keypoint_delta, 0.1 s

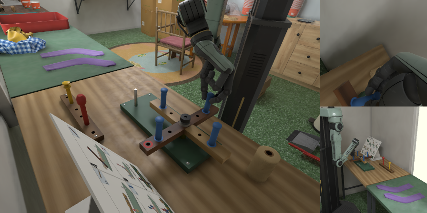R 175 312 494, -15 95 -26, 82 -2 -57, 8, tips 19 42 149, 31 68 149, 8 71 151, -13 51 68. Base. Camera 448, 3 59 81, 100 -5 0

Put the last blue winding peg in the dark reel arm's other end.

R500500500507500495493500505t500509498i499498499m500495498r500500500 B500500500
